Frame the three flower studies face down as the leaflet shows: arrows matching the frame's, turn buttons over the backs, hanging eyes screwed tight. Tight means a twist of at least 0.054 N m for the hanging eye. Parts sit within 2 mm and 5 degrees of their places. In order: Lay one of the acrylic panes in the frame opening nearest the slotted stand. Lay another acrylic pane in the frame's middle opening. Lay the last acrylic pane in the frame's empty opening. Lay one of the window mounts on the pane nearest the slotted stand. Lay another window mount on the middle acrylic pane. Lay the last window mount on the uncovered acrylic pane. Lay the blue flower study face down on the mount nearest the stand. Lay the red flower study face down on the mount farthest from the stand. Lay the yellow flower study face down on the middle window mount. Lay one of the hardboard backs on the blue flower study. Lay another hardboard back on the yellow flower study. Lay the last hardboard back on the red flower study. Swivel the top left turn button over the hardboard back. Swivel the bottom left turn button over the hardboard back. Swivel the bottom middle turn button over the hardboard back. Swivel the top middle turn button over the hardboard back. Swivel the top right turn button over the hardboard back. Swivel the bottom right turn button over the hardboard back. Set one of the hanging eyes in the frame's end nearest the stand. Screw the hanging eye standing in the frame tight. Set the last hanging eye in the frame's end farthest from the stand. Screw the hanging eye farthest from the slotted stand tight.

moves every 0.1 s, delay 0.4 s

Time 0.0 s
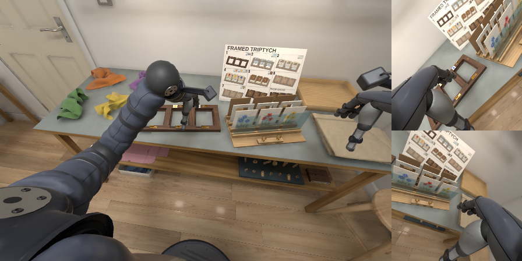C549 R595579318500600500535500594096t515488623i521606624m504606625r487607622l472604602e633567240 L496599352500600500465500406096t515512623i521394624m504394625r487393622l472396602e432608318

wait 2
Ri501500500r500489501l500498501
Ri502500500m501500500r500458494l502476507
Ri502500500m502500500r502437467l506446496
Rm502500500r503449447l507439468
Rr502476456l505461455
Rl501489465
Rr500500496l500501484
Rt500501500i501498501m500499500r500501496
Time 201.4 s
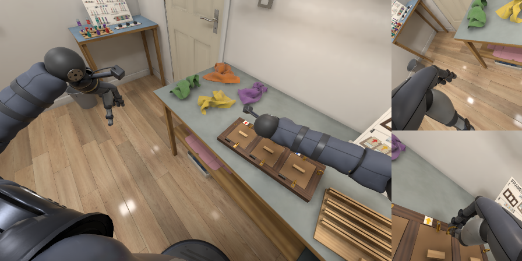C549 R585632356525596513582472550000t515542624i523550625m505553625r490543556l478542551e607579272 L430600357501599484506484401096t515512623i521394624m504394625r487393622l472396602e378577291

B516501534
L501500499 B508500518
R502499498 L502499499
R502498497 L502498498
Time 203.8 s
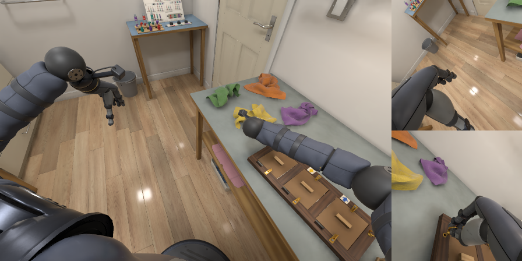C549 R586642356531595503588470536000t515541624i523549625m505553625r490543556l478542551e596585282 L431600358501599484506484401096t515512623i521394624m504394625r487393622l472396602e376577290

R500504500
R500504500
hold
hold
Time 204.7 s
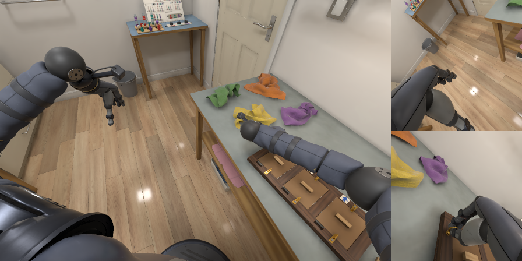C549 R586645356533594503588468536000t514542624i523549625m505553625r490543556l478542551e594587282 L431600358501599485506485401096t515512623i521394624m504394625r487393622l472396602e376577290

R500501500499498503500t500498500i500501500m500501500
R500500500499498504500t500497500i500503500m500503500
R501500500499498505500t500496500i500506500m500504499
R501500500499497507500t500491500i501511500m500508499r500499502l500499501e510495496
R501500500498495510500t501485500i501518499m500510500r500497503l501497503
R503499500497493513500t501489501i500515499r500498506l501498505
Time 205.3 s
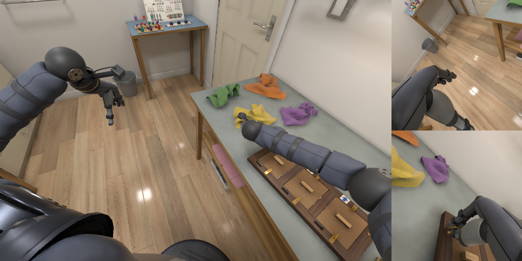C549 R586645356530595503588471537000t514541624i524551626m505554626r490543556l478542551e595586282 L431600358501599484506484401096t515512623i521394624m504394625r487393622l472396602e376577290

R503499500497492516500t501495501i500507499m501504501r500499504l500499503
R504500500497492516500r500500503l500500502
R504501500496495513500t500501500r500500502l500500502
R505501500496499510500r500500502
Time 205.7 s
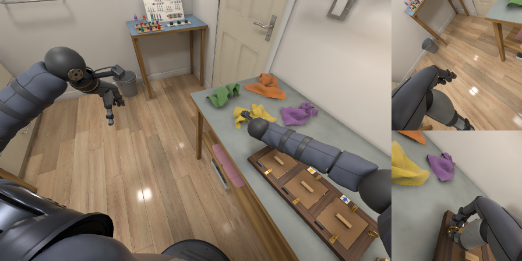C549 R586645356520598502589481542014t514532624i524560626m505562625r490541558l478540552e599585280 L431600358501599484506484401096t515512623i521394624m504394625r487393622l472396602e377577290

R504500501497500506500r500500502
Rr500500502l501500502
Rr500500502
Rr500500502
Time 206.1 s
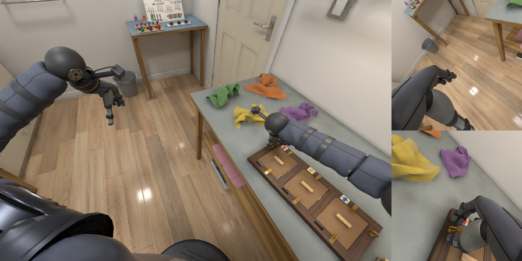C549 R586645356498600498586502551025t515527625i524567625m506566626r490540562l478539556e606584275 L431599358501599485506484401096t515512623i521394624m504394625r487393622l472396602e376577290

R500500501l500500501
R500500505
R500500510500500501500
R501500512
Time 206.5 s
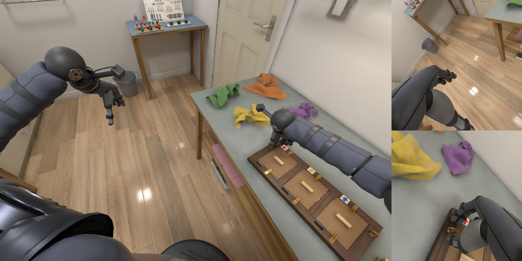C549 R587645356493600495586508551024t515527624i524567625m506566626r490540565l479539559e607584274 L431600358501599484506484401096t515512623i521394624m504394625r487393622l472396602e376577290

R504501511
R508500508
R511500505
R512500500t500503499
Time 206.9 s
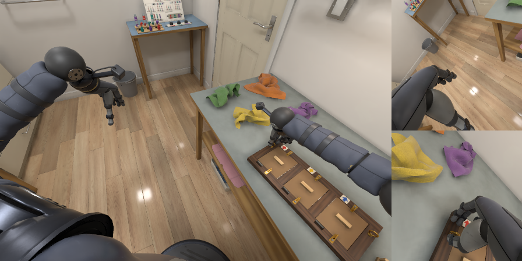C549 R587645359492600495585509551025t515527625i524567625m506566626r490540566l479539559e605584275 L431599358501599484506484401096t515512623i521394624m504394625r487393622l472396602e376577290

R511500496
R508500492e509497494
R505500489t498502500
R501501487t497500500
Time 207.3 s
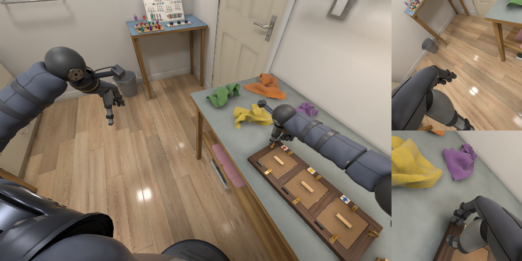C549 R590646362492600495585509551026t515525625i524567625m506566626r490540566l479539559e604583277 L431600358501599484506484401096t515512623i521394624m504394625r487393622l472396602e377577290

R496501488
R492501491500500500500t497496501
R489500495t499495501
R488500500t500494501
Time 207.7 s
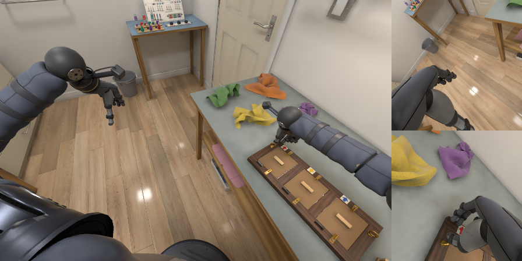C549 R593645359492600496586509551022t517530624i524567625m506566626r490540566l479539559e607582274 L431600358501599484506484401096t515512623i521394624m504394625r487393622l472396602e376577289

R488500505
R491500508t501496501
R495500510t502497501
R500500511
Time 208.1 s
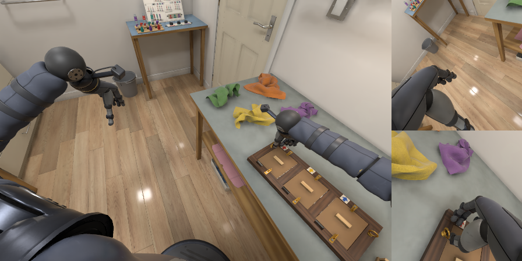C549 R590646355492600496586509551022t513530624i524567625m506566626r490540566l479539559e609583272 L431600358501599484506484401096t515512623i521394624m504394625r487393622l472396602e376577290

R505500511t503501500
R509499508t503503500
R511500505t502504499
R512500500t501505499
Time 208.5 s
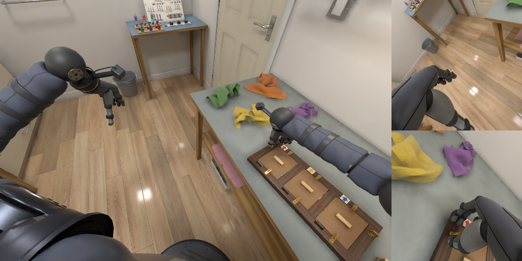C549 R587646358492600495586509551027t513524625i524567625m506566626r490540566l479539559e605584275 L431600358501599484506484401096t515512623i521394624m504394625r487393622l472396602e376577290

R511500496t500505499
R508500492t499504499
R505500489t498503499
R501501487t497501500e509498493
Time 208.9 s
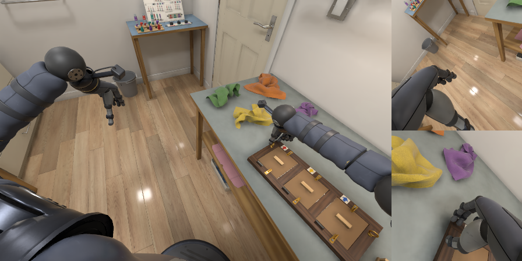C549 R591646362492600495586509551028t517524625i524567625m506566626r490540566l479539559e604583277 L431600358501599484506484401096t515512623i521394624m504394625r487393622l472396602e377577290

R496501488t496499500
R492501491t496497501
R489500495t497496501
R488500500t499495501
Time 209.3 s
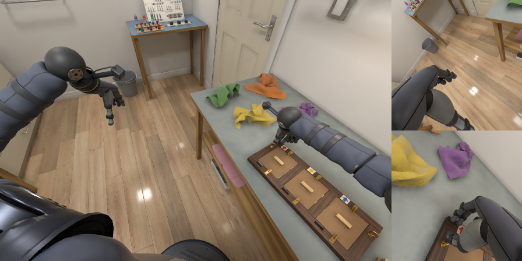C549 R593646359492600496586509551022t518530624i524567625m506566626r490540566l479539559e607583274 L431600358501599484506484401096t515512623i521394624m504394625r487393622l472396602e376577289

R488500504t500495501
Rt501495501
Rt502496501
Rt503498500
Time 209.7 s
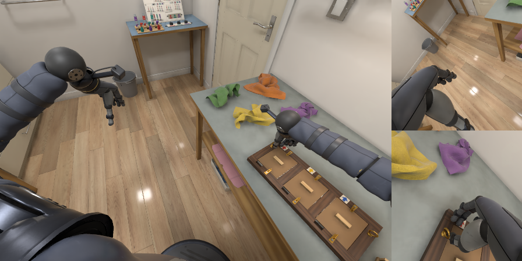C549 R590646355492600496586509551021t513531624i524567625m506566626r490540566l479539559e609583272 L431600358501599484506484401096t515512623i521394624m504394625r487393622l472396602e376577290

Rt503499500
Rt503500500
Rt502501500
R499500503t502502500
R497500507
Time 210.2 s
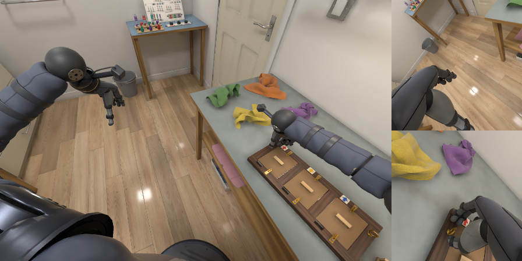C549 R588646356492600495586509551027t513525625i524567625m506566626r490540566l479539559e607584274 L431600358501599484506484401096t515512623i521394624m504394625r487393622l472396602e376577290

R498500510t502503500
R501500511t502503500
R506500509
R509500506t502504499
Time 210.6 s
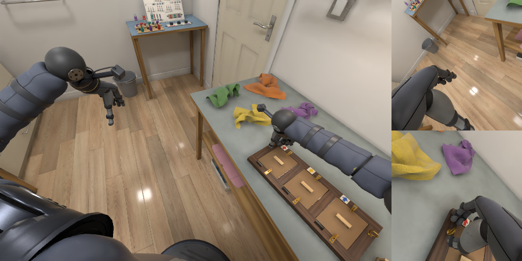C549 R588646357492600495586509551027t514524625i524567625m506566626r490540566l479539559e607584274 L431600358501599485506484401096t515512623i521394624m504394625r487393622l472396602e376577290

R512500502t501504499
R512500499t500504499
R510500495t498503499
R507500491
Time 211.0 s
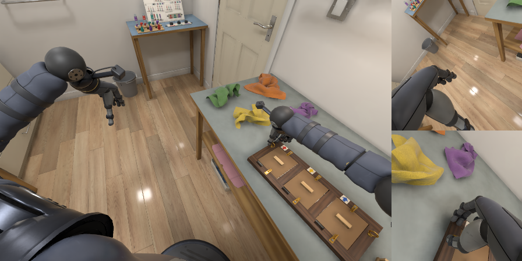C549 R588646360492600495586509551027t516525625i524567625m506566626r490540566l479539559e604584277 L431600358501599484506484401096t515512623i521394624m504394625r487393622l472396602e377577289

R504500488t497500500
R499501488t496499500
R494501490t496497501
R490500493t497496501
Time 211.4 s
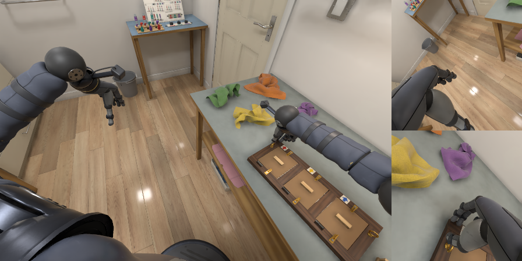C549 R592646361492600496586509551023t518529624i524567625m506566626r490540566l479539559e605583275 L431600358501599484506484401096t515512623i521394624m504394625r487393622l472396602e376577289

R489500496t499495501e499498502
R488500501t500495501
R490500505t501495501
R492500508t502495501
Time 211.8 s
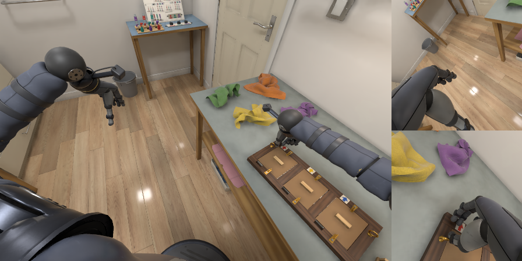C549 R593646356492600496586509551020t515532623i524567625m506566626r490540566l479539559e608584272 L431600358501599484506484401096t515512623i521394624m504394625r487393622l472396602e376577290

R496499510
R500499512t503499500
R505500510t503501500
R509500508t503503500
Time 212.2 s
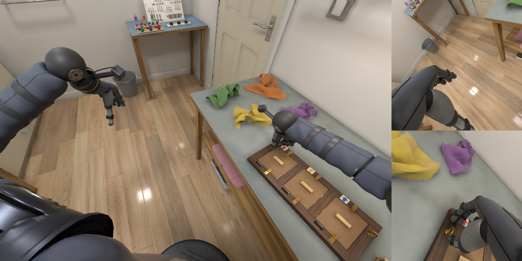C549 R588647356492600496586509551024t512527624i524567625m506566626r490540566l479539559e607584274 L431600358501599485506485401096t515512623i521394624m504394625r487393622l472396602e376577290

R511500504t502504499
R512500500t501505499
R511500495t500506499
R508500492
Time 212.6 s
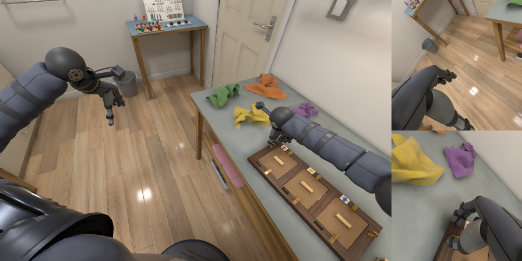C549 R588646360492600495586509551029t514523625i524567625m506566626r490540566l479539559e604584277 L431600358501599484506484401096t515512623i521394624m504394625r487393622l472396602e377577289

R505501489t498504499
R501501488t496501500
R496501489
R492500491t496496501
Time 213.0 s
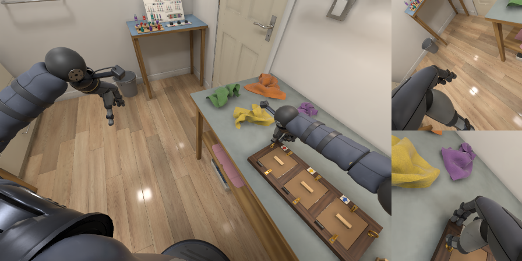C549 R592646361492600496586509551025t518526624i524567625m506566626r490540566l479539559e605583275 L431600358501599484506484401096t515512623i521394624m504394625r487393622l472396602e377577289

R489500495t498495501
R488500500t499495501
R489500504t500495501e494498507
R491500507t501495501
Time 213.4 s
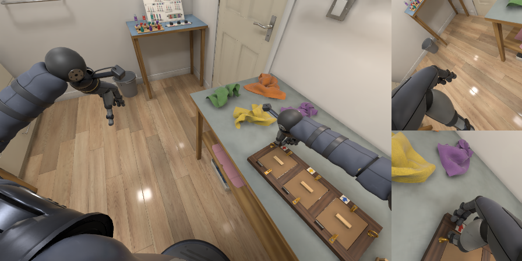C549 R593647356492600496586509551019t516532623i524567625m506566626r490540566l479539559e608584272 L431600358501599484506484401096t515512623i521394624m504394625r487393622l472396602e376577290

R494499507
R497500504t503498500
Rt503500500
R501500500
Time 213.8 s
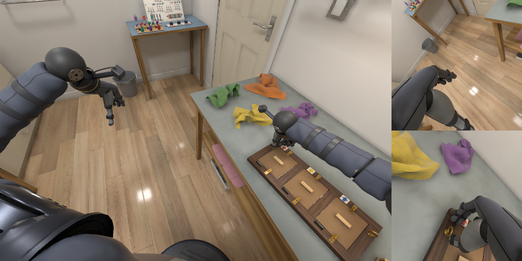C549 R589647356492600496586509551022t513529624i524567625m506566626r490540566l479539559e607584273 L431600358501599484506484401096t515512623i521394624m504394625r487393622l472396602e376577290

Rt503502499
Rt502503499
Rt502504499
Rt501501500i500499500m500498500
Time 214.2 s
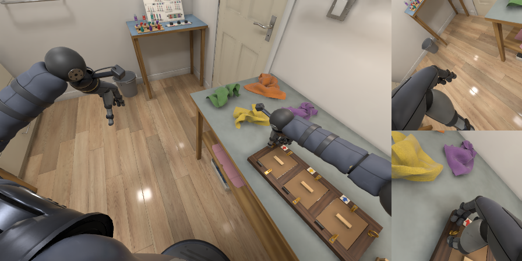C549 R587647358492600495586509551028t514524625i524567625m506566626r490540566l479539559e606584275 L431600358501599484506484401096t515512623i521394624m504394625r487393622l472396602e376577290

R498499499502491497500t500505499m500497499
R494498497505478493500t501512498i499495499m500494498r500500498l500500498
R494498496505471494500t501519495i499492498m499492497r500500497l501500497
R497500496503469498500t502521493i499491497m499491496r500500497e521493482
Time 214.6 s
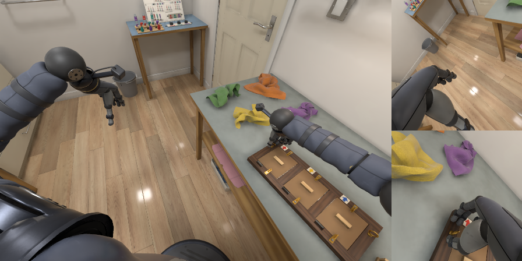C549 R587647358492600496586509551027t515524624i524567625m506566626r490540566l479539559e606584275 L431600358501599484506484401096t515512623i521394624m504394625r487393622l472396602e376577290

R500500499501478500500t501513495i499495498m500495497r500500497l501501497
R501499500500490500500t501511496i499497499m500497499r500500497
Rt501507498m500497499r500500497l500500498
Ri500496500m500495499r500500497l500500498
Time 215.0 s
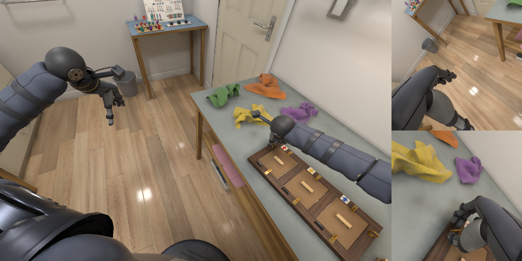C549 R585646357500600499570501572013t516533623i523562624m506560624r490540564l479539558e610583271 L431600358501599484506484401096t515512623i521394624m504394625r487393622l472396602e377577290

R500499501500508501500t501508497i500495499m500494498l500500498
R501499501500518501500t500506498i500496499m500495499r500501497l500501498
R500500501500524500500t500507498i500496499l500501498
R501500501500525499500t501508498m499495499
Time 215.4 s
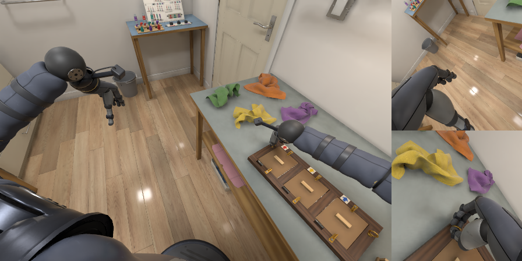C549 R585646356500600500553500585000t516542620i522557623m506556622r490540561l479540555e614582267 L431600358501599484506484401096t515512623i521394624m504394625r487393622l472396602e376577290

R501500500500525499500t502510497m499494498r499501499l500501499
R501500500500525500500i500498500e482502515
R502500500500525500500t503512496m500492497r500501499
R502500500499525500500t503514494i499496499m500490495r500501499
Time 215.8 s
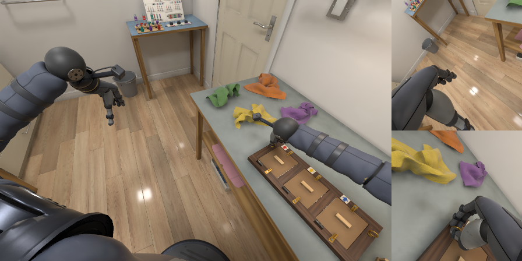C549 R585646357499600500570500571000t515541621i523555623m506555623r490541558l479540552e610583271 L431600358501599484506484401096t515512623i521394624m504394625r487393622l472396602e376577290

R501501499499525500500t504517492i499496498m499489494
R501501499500525500500i499496498r500501499
R502500499500518499500t505518492i499495498m498486493
R501501498499508500500i499496499
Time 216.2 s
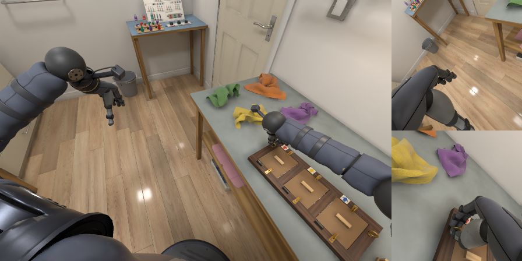C549 R586646357500600501591500541000t515540622i523554623m506556624r490542557l478541551e603585277 L431600358501599484506484401096t515512623i521394624m504394625r487393622l472396602e376577289

R501501498t507519492i500498500
hold
R501501498500500500500
R500500500
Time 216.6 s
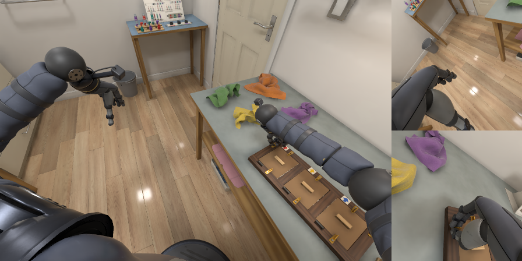C549 R586646357500600501599500511000t513541622i522552622m506558625r490542556l478541551e595587282 L431600358501599484506484401096t515512623i521394624m504394625r487393622l472396602e377577289

Rt509519492m499483491
hold
hold
hold
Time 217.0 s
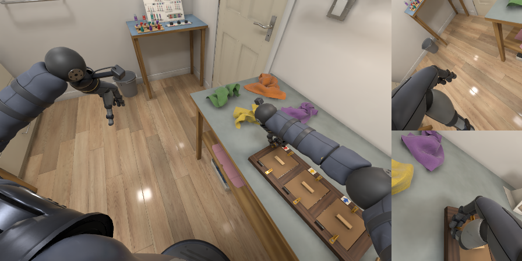C549 R586646357500600500600500507000t513541622i523551623m506558625r490543556l478541551e594587282 L431600358501599484506484401096t515512623i521394624m504394625r487393622l472396602e377577289

hold
Rt508519492i499496499m495484492
R500500500
hold
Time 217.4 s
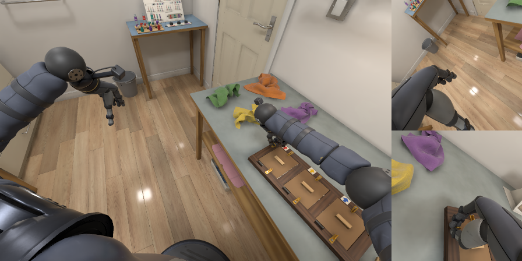C549 R586646357500600500600500508000t515541622i523552623m510555624r490543556l478541551e594587282 L431600358501599484506484401096t515512623i521394624m504394625r487393622l472396602e377577290

hold
Rt496514494i498492497m497491496
Rt497512494i498489496m499498500
Rt497511494
Rt498510493m499497499
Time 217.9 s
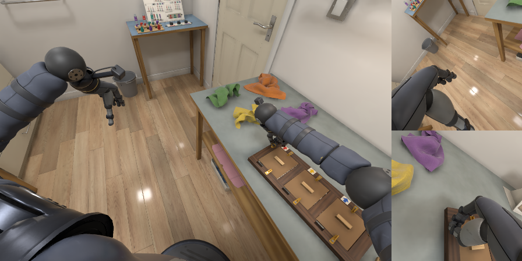C549 R586646357500600500600500507000t522548620i523554625m507547621r490543556l478541551e594586282 L431600358501599484506484401096t515512623i521394624m504394625r487393622l472396602e376577289

Ri497489496
R500500499500497500500t498505495i498492497m500500499r500500501l500500501
R501500498500493500500t497493501i500502500m501510503r500500503
R501500498500490500500t497480504i501510501m501518504r500498508l500499505
R500500499500488500500t497478505i501512502m501519505r500498506l501498507
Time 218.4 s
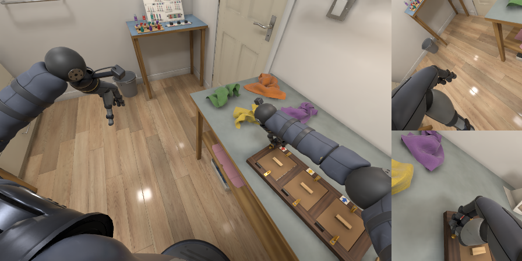C549 R586646357500600500600500507000t518549620i524556625m506544621r490543556l478541551e594587282 L431600358501599484506484401096t515512623i521394624m504394625r487393622l472396602e376577289

R500500500500487500500t497482504i500509501m500514503r500499503
R499500499500486500500t497487503i500503500r500500502
R498500498500490500500t497490502r500500502l500500502
R499501498t497492502
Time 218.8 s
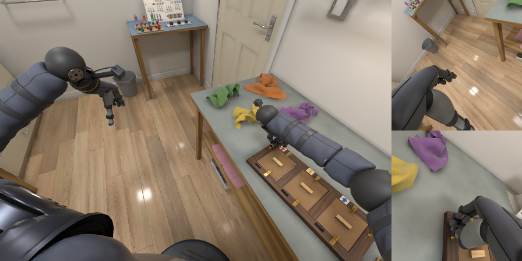C549 R586646357500600500599500516000t517544619i524558625m506551622r490542559l478541553e596587281 L431600358501599484506484401096t515512623i521394624m504394625r487393622l472396602e376577290

Ri500499500r500500502
Rt497495502
Rt497496502i500499499
R499502498t497492502i500503499m500504500
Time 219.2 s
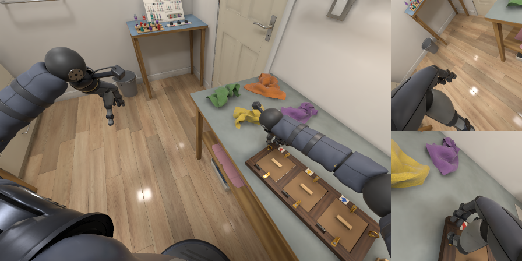C549 R586645357500600500594500533021t517530623i524566626m506564625r490541564l479539559e601586278 L431600358501599484506484401096t515512623i521394624m504394625r487393622l472396602e376577289

R498502498
R497503497i499503500
R497502498t497493500
hold
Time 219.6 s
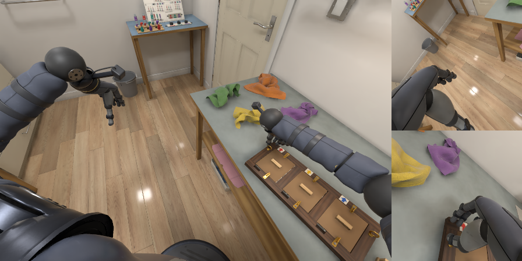C549 R586645357500600500594500534022t516528625i524565626m506565625r490541566l479540560e601586278 L431600358501599484506484401096t515512623i521394624m504394625r487393622l472396602e376577289

hold
hold
hold
R498501498t498492500i500504500m500504500
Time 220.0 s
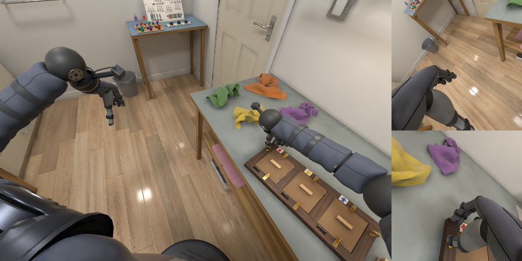C549 R585646357500600500594500534029t515525625i523568625m506568625r490541566l479540560e601586278 L431600358501599484506484401096t515512623i521394624m504394625r487393622l472396602e376577289

R496501497t498492499
hold
Rt499493499
hold
hold
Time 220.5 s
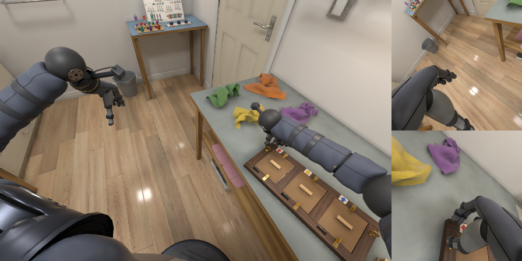C549 R585646357500600500594500534033t514522625i523570625m506570625r490541566l479540560e600587278 L431600358501599484506484401096t515512623i521394624m504394625r487393622l472396602e376577289

R497500499t500492500i500504500m500504500
R496500498
R496500499500499500500
Rt500494501
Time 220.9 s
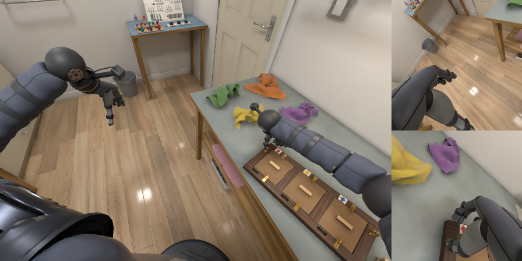C549 R584646356500600500594500534039t514519624i523572625m506572625r490541566l479540560e600587278 L431600358501599484506484401096t515512623i521394624m504394625r487393622l472396602e376577289

hold
Rt501495501
Rt501491500i500505500m500505500
R497500499t501490500
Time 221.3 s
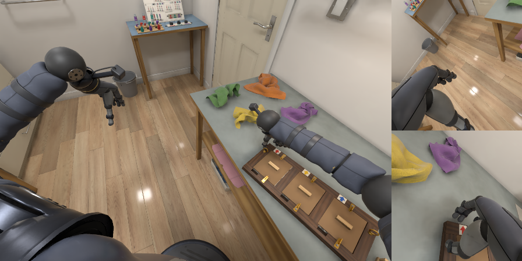C549 R583646356500600500594500534045t514516624i523576625m506576625r490541566l479540560e600587278 L431600358501599484506484401096t515512623i521394624m504394625r487393622l472396602e376577290

R495500498t501490500
hold
R499500499t499497500
Rt499504500
Rt500507500
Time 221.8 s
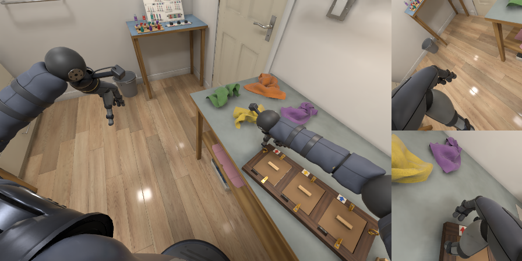C549 R583646356500600500594500535054t516511624i523580625m506580626r490541566l479540560e600587278 L431600358501599484506484401096t515512623i521394624m504394625r487393622l472396602e376577289

hold
R505497501500498500500t499499500i500492500m500491500
R512492504500493500500t499497500i500488500m500488500
R513487504500489500500i500488500m500488500e515488494
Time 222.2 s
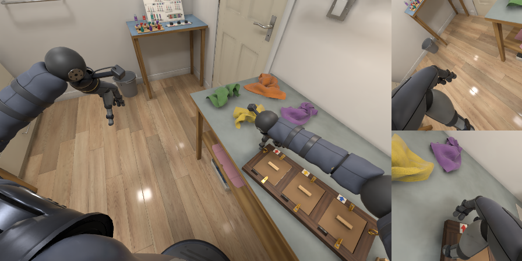C549 R582646355500600500594500535060t515507624i523581625m506581626r490541566l479540560e600587278 L431600358501599484506484401096t515512623i521394624m504394625r487393622l472396602e376577290

R507483501500487500500t499502500i500498500m500499500e517486493
R500475499500489500500t500512500i500500499m500500499r500500499l500500499
R495467498t500503500i500505500m500505500r500499500l500499500
R489463494t500506500
